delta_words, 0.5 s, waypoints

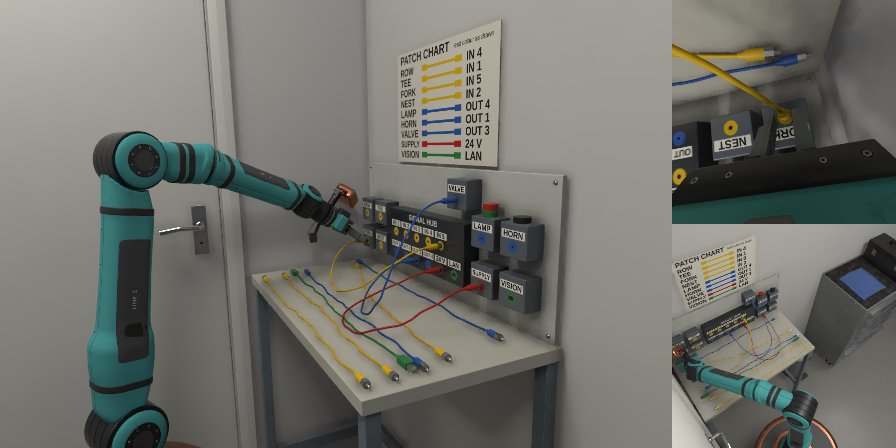R 67 312 1467, 74 60 31, -38 0 92, 22. Camera 406, -1 18 98, 100 3 0

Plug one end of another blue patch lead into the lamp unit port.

R right 13 up 161 near 85 cw 10 tipright 1 close 1
